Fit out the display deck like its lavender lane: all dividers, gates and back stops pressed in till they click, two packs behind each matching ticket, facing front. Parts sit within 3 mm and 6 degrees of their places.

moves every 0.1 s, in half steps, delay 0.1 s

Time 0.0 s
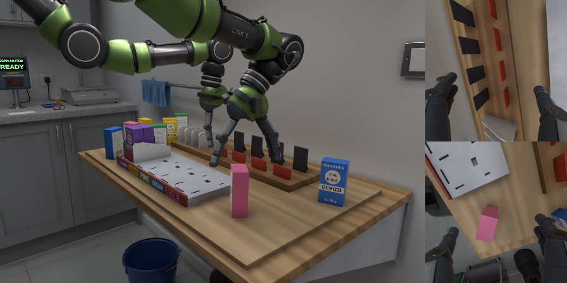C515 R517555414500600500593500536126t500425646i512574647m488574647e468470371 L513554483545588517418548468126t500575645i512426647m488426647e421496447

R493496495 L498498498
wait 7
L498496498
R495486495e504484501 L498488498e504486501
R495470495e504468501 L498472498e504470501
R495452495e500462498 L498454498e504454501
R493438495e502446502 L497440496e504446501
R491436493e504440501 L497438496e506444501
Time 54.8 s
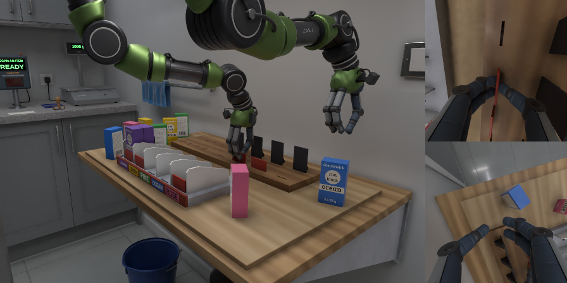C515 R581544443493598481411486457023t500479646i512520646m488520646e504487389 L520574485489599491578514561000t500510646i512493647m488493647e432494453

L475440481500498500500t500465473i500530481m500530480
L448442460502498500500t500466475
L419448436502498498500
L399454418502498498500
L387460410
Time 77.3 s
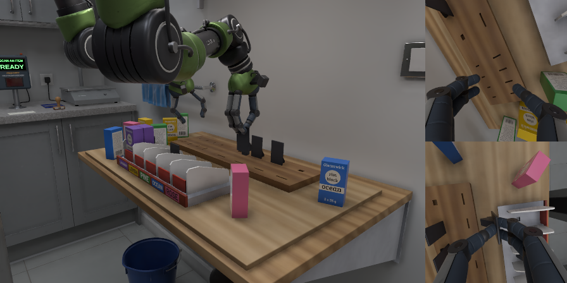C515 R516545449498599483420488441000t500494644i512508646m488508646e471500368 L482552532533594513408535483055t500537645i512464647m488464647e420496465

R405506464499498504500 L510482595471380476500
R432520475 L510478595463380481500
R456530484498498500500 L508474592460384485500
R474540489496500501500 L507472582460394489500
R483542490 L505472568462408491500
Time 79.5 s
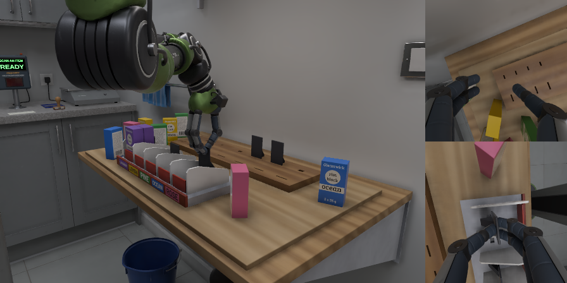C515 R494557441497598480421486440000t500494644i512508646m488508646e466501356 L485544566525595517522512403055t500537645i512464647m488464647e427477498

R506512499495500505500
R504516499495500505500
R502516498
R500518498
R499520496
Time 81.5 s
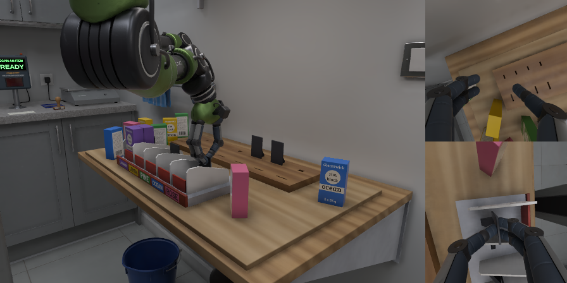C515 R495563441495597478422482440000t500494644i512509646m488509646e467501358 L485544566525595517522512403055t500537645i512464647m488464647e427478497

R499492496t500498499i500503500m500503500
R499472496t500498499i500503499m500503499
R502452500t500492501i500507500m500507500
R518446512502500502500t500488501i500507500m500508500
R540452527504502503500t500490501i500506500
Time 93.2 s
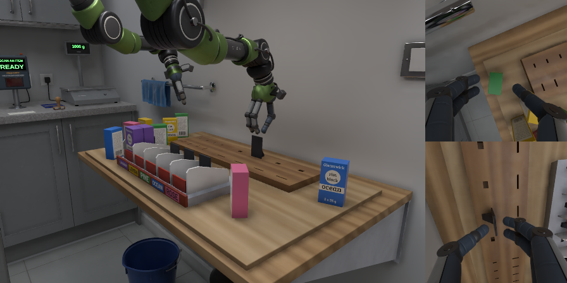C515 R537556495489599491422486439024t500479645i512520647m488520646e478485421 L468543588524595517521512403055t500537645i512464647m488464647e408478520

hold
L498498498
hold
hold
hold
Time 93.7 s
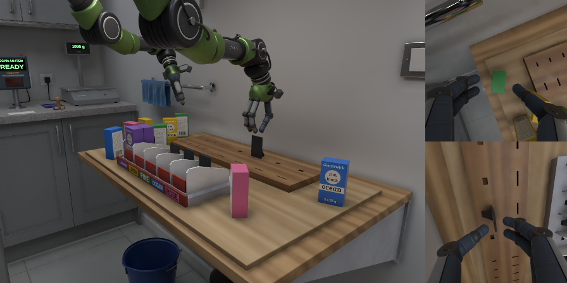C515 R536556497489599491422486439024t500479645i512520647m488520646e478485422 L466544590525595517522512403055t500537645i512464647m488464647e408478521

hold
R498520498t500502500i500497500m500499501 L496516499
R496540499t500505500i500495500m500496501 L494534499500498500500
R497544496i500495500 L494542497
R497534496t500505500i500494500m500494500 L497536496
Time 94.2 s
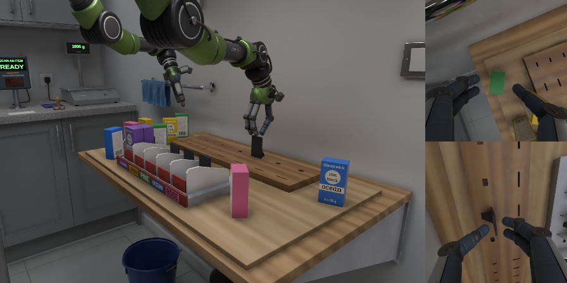C515 R536559497489599491422486439020t500481645i512518647m488519647e478485422 L466546589525595517522512403055t500537645i512464647m488464647e408478521

R499518496t500505500i500494500m500494500 L499522496
R499508496502500500500t500505500i500494500m500494500
Rt500505500i500494500m500494500
Rt500505500i500494500m500494500
Rt500505500i500494499m500494499
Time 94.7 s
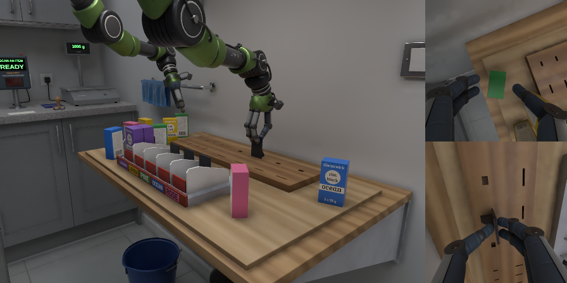C515 R536564497489599491422486439004t500489645i512510647m488510647e479484423 L466552589524595517522512403055t500537645i512464647m488464647e408477522

R500494498t500507497i500494497m500494497
R500472498t500522487i500482490m500482490
R494450497t500534475i500472483m500472483
R466440490t500536471i500469480m500469480
R433446485502502500500t500535473i500468480
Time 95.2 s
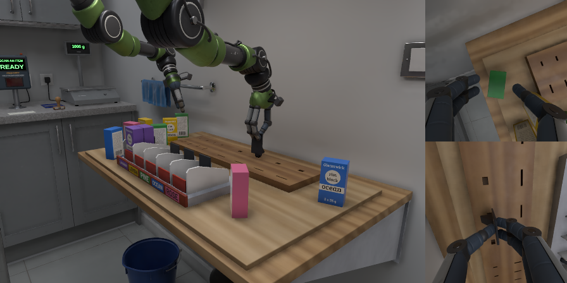C515 R536560497489599492422486439000t500492644i512507646m488507646e478485422 L466552590524595517522512403055t500537645i512464647m488464647e408477522

R394456478504502499500t500534474
R370462475504502499500
R355468473504502499500
R353470473
R351474471502500502500
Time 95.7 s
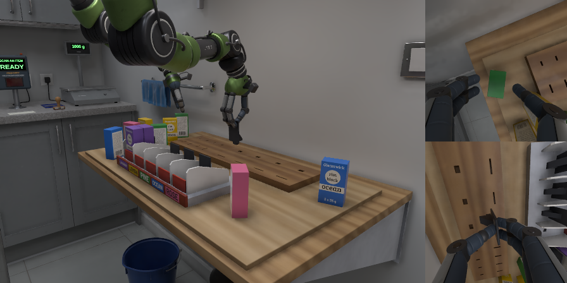C515 R513550493490599494421489439000t500493644i512507646m488507646e463495409 L466552589524595517522512403055t500537645i512464647m488464647e408477522

R351474473
R353476473501498504500
R357480472501498504500
R370492475499498504500
R390506476499498504500
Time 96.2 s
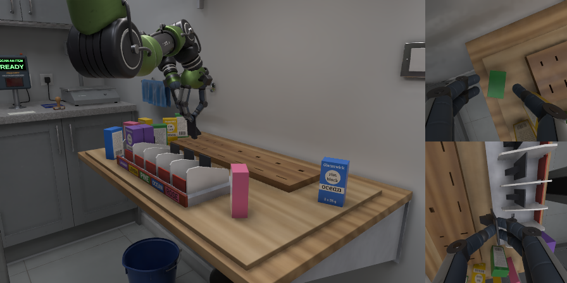C515 R480544487490599496422489439000t500493644i512507646m488507646e451499395 L466552589524595517522512403055t500537645i512464647m488464647e408476522

R421520480496498503500
R448532485
R468540490496500501500
R481544492496500501500
R489544493496500501500
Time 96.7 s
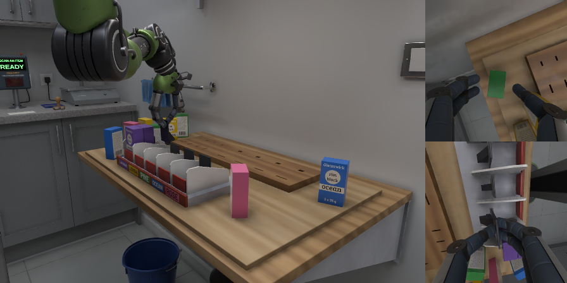C515 R463549484489599494423487438000t500493644i512507646m488507646e448500390 L466552589524595517522512403055t500537645i512464647m488464647e409476522

R493542493
R497528494
R499512496500500498500
R500502498t500533475i500468479m500468480
hold
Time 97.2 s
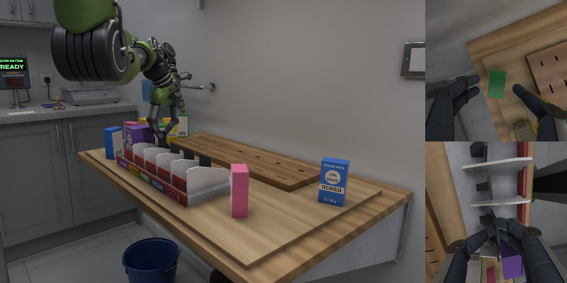C515 R461557483489599492422486438000t500493644i512507646m488507646e448500390 L466552589524595517522512403055t500537645i512464647m488464647e408476522

hold
R500504498496502503500
R500510500495504505500
R500516500495504505500
R500518498
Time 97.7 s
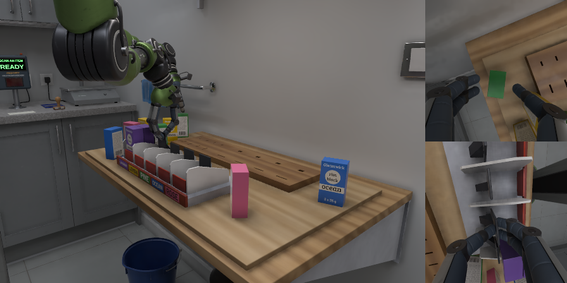C515 R461558483488599490422484440000t500493644i512507646m488507646e448500392 L466552589524595517522512403055t500537645i512464647m488464647e408476522

R499518496
R501520496
R501524496
R499528496
R500530498
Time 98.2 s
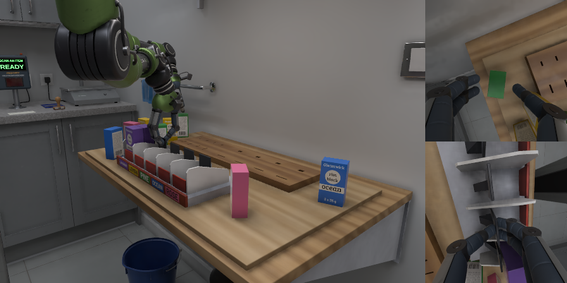C515 R461563483487598488422482441000t500493644i512507646m488507646e448500393 L466552589524595517522512403055t500537645i512464647m488464647e408476522

R499534496
R499534496t500534475i500469481m500469481
R497530496
R497512496
R497496496
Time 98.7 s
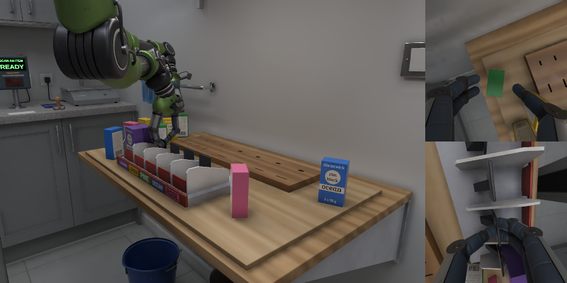C515 R462564483487599489422483440000t500495642i512508646m488508646e448500393 L465551589525595517522512403055t500537645i512464647m488464647e409476523

R497494496
hold
hold
hold
hold
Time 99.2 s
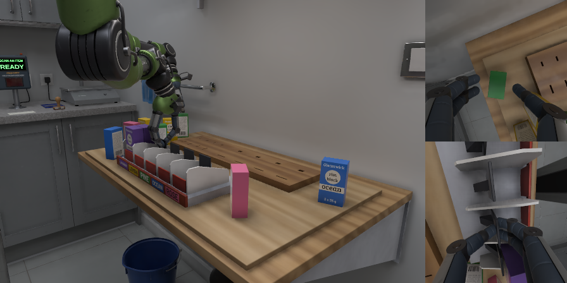C515 R461564483486598488422482441000t500494643i512507646m488508646e448500393 L466552590524595517522512403055t500537645i512464647m488464647e408477522

R498498498t500527482i500475487m500475487 L497528496t500496500i500504500m500504500
Rt500510495i500491496m500491496 L496554497500498500500t500495500i500505500m500505500
R498496498t500499500i500501500m500501500 L496560497t500495500i500505500m500505500
R498490498t500498500i500502500m500502500 L498544498t500495500i500505500m500505500
R500470498t500498500i500503500m500503500 L497524496500500500500t500495500i500505500m500505500
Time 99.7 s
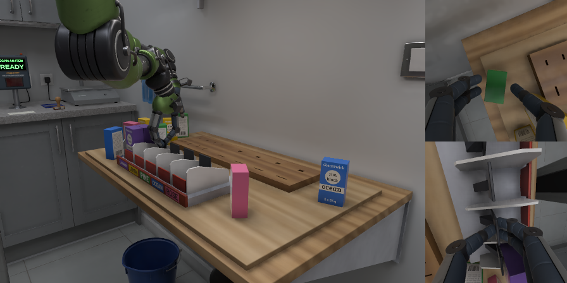C515 R461564483487598489422482441000t500492643i512508646m488509646e448500393 L465559589524595517523511403047t500533645i512468647m488468647e410474525

R499452496500504500500t500497500i500504500m500504500 Lt500495500i500505500m500505500
R507452491504526497500t500486501i500513500m500513500 Lt500495500i500505500m500505500
R516464482508556497500t500478501i500520500m500520500 Lt500495500i500505500m500505500
R529476472512588498500t500478501i500522500m500521500 Lt500495500i500505500m500505500
R540482465516608500500t500485501m500515500 Lt500498500i500505500m500505500
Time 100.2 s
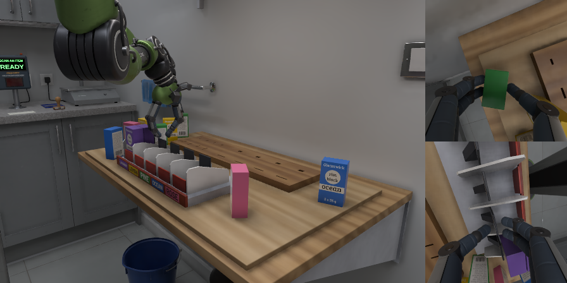C515 R462556482486599493413484452026t500478645i512521647m488521647e448500391 L465563590524596517523511403033t500525645i512475647m488475647e411471527

R549484459518618502500 Lt500497499i500502499m500502499
R553488455519620504500 Lt500493497i500505498m500504498
R554490453517622508500 Lt500489496i500507497m500507497
R554490453520622512500 Lt500489497i500508498m500508498
R554490453522620513500 L499494496
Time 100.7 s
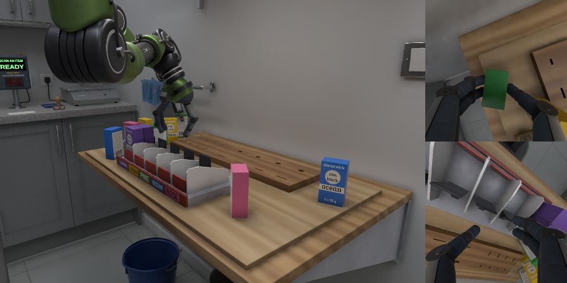C515 R473552474489598519408482536055t500463646i512536647m488535647e448501385 L465563589524596517523511403029t500523645i512477646m488477646e411471527

R556492450522620515500 L499488496
R556492450525618519500 L499474496m500508498
R554492451525618523500 L499462494502504500500t500491497
R554492451525618525500 L502458486508524503500
R552492453526618527500 L504460471517550506500
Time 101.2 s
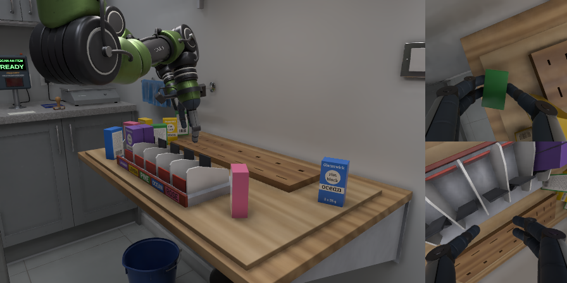C515 R486550464504591541477461589055t500463646i512536647m488536647e446501377 L465559589524595517522512403029t500523645i512477646m488477646e410474525

R552492453524616529500 L511464448527578509500
R552492453523616533500 L515464427538598511500
R552488453519616538500 L519468411542610515500
R552486453517616540500 L519472401544614516500
R552484453512614543500 L517474395543614519500
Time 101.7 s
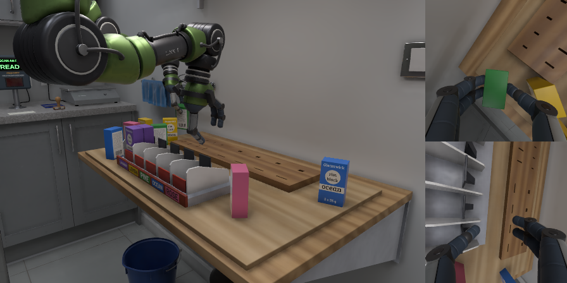C515 R498548454523587544563452561055t500463646i512536647m488536647e442500373 L468551578530593522464532413029t500523645i512477647m488477646e409485510

R553484455510610543500 L514476389539616521500
R547482460505600542500 L509476382536616528500
R542484464501586536500 L504476374530616532500
R533486472500566530500 L497474367527614537500
R523490479499546522500 L494472364521612540500
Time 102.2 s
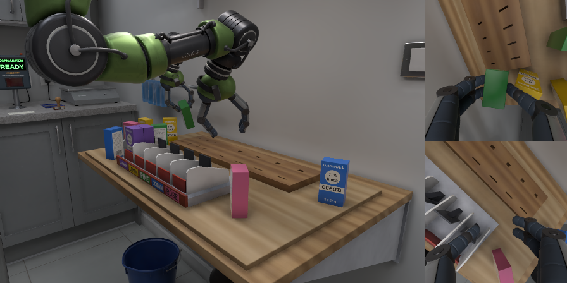C515 R510545445525593529597478488055t500463646i512536647m488536647e443501377 L471546553533592520408536488029t500523645i512477647m488477646e403495487

R512492486500526512500 L492470360518608542500
L492468360514608543500
L492470358512608543500
L492470358509610541500
L490470358505610540500
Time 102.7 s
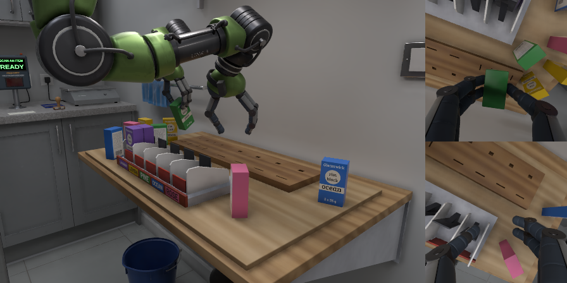C515 R513544442521595523594488468055t500463646i512536647m488536647e445501378 L470539521516598512427504568029t500523645i512477647m488477646e394499472

R498500500500500500500 L490470360503610540500
L490474360499610538500
L492476358497610539500
L490484358491610539500
L488492360489608538500
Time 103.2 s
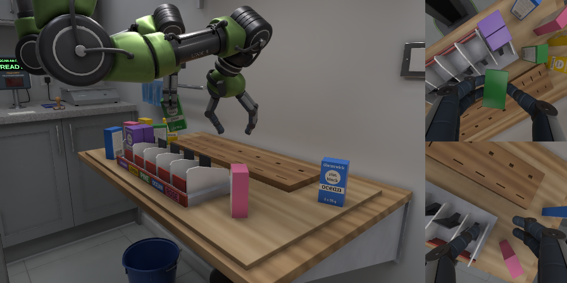C515 R513544442521595523594488468055t500463646i512536647m488536647e445501378 L468533489493599511506490599029t500523645i512477647m488477646e387500466

L488504379487598536500
L489514403486584532500
L492524437487560524500
L495528464490538515500
R498498500 L496522486493518507500
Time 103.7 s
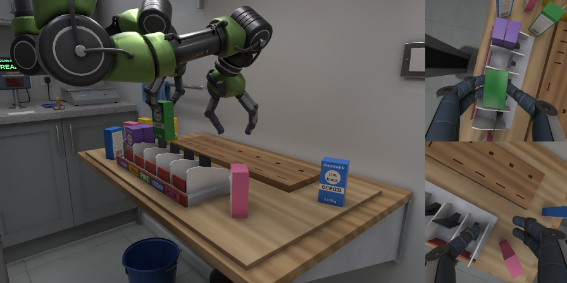C515 R513544442521595523594488468055t500463646i512536647m488536647e445501378 L465534464475596515571507570029t500523645i512477647m488477646e386500465

hold
Li500509498
hold
hold
hold
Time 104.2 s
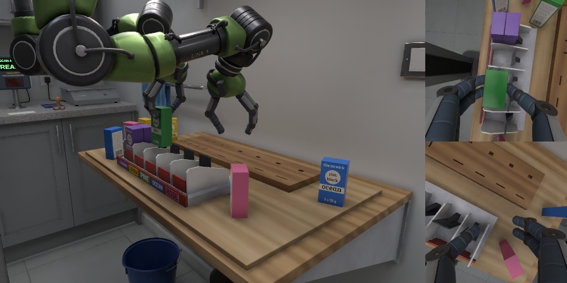C515 R513544442521595523594488468055t500463646i512536647m488536647e445501378 L465537462473595514576512564029t500523645i512477647m488477646e385501465

hold
L496500503
R496500501
hold
L498498500
R498498500
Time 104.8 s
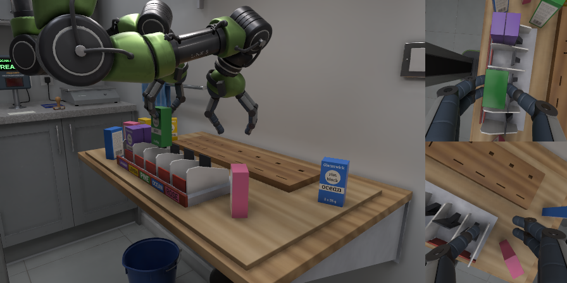C515 R513544442521595523594488468055t500463646i512536647m488536647e445501378 L465537463473595514576512564029t500523645i512477647m488477646e385501465

hold
L498502500
L502518502504502497500
L507538505505502495500
L509556507505502495500
L509566509
L509566509
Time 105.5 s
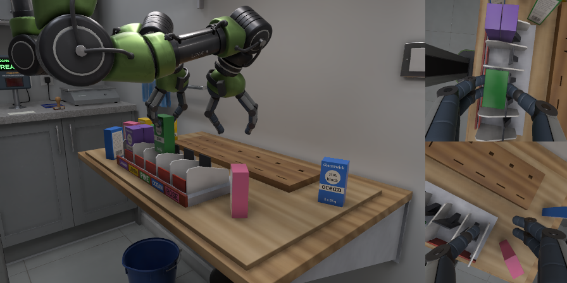C515 R513544442521595523594488468055t500463646i512536647m488536647e445501378 L467545464475595517577509564029t500523645i512477647m488477646e384501465

L507558507500500498500
L505542505
L503526504
L500516502
L500512500
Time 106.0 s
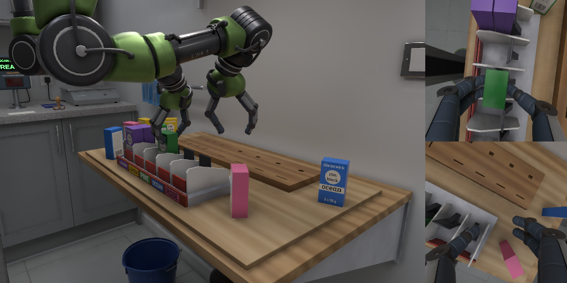C515 R513544442521595523594488468055t500463646i512536647m488536647e445501378 L468556465476596517577508564029t500523645i512477647m488477646e384501465

hold
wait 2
L498502500t500496499i500505499m500504499
L498504500t500499500i500501500m500501500
Lt500501500i500498500m500498500
L498500500t500503500i500497500m500497500
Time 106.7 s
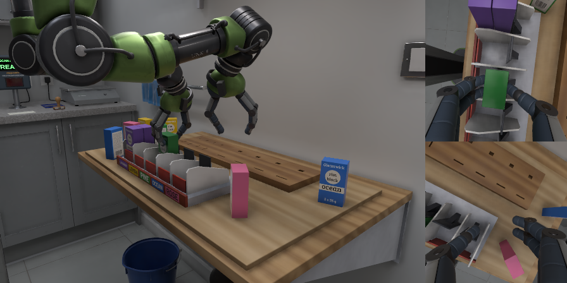C515 R513544442521595523594488468055t500463646i512536647m488536647e445501378 L469557465476596517577508564030t500523645i512476647m488476646e384501465

L496478501t500504500i500497500m500496500
L496454501t500508500i500492500m500493500
L493444507496496501500t500510501i500490500m500491500
L488448520494492499500t500509501
L484456544494484497500
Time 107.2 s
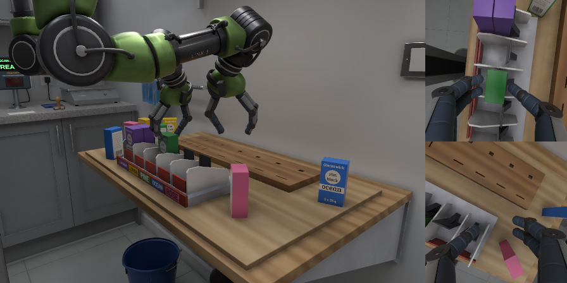C515 R513544442521595523594488468055t500463646i512536647m488536647e445501378 L468551466476596516576508564046t500531645i512468647m488469647e384501465

L481464571495476495500
L480478606499464492500
L479492634502454488500m500499500
L482500652504448485500
L480504658506448485500
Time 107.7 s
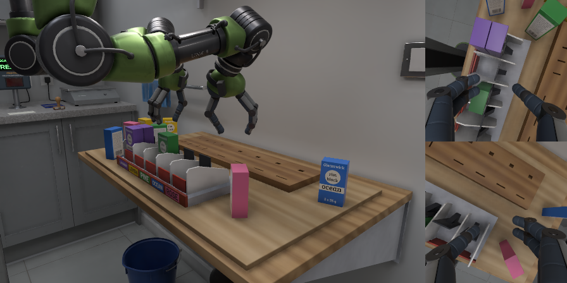C515 R513544442521595523594488468055t500463646i512536647m488536647e445501378 L465544484479597508561507579055t500537646i512464647m488465646e380501466

L481506660506448485500
L481508662506450485500
L481506662504452485500
L481508662504454487500
L481508662502456488500
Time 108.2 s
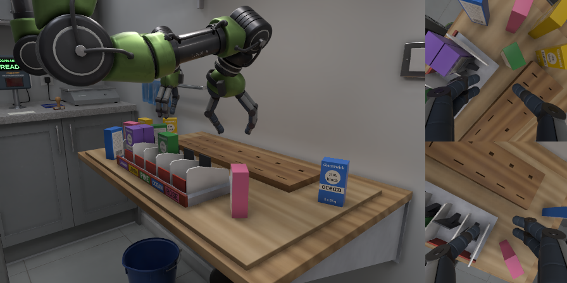C515 R513544442521595523594488468055t500463646i512536647m488536647e445501378 L461546520488599503526500597055t500537646i512464647m488464646e384501468

L482508658502458488500
L482510643500460488500
L486514625500466488500
L489524588501474490500
L493528555501482494500
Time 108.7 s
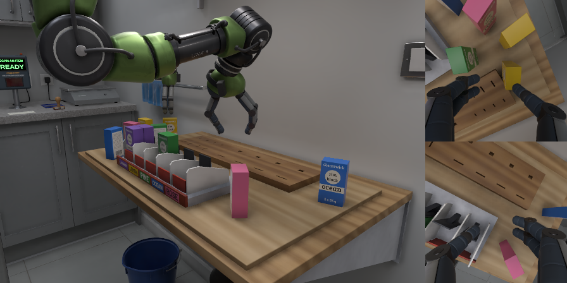C515 R513544442521595523594488468055t500463646i512536647m488536647e445501378 L458548553497600500494500600055t500537646i512464647m488464646e395498480

L495522523
hold
L498502500502498500500
L500500498
hold
